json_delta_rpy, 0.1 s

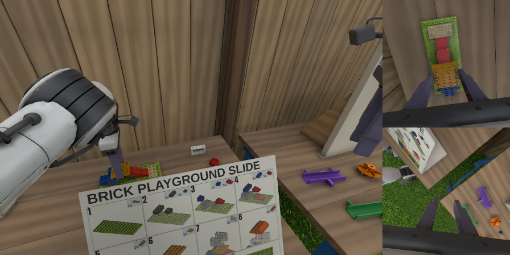R 481 -304 323, 0 0 -100, 91 -41 0, 38. L 594 319 63, 0 0 -100, -93 -38 0, 63. Base. Camera 158 9 553, 83 9 -56, 11 -99 0

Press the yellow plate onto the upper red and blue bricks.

{"left": {"position": {"x": 0.0, "y": 0.0, "z": -3.7}, "grip": 0.41}}
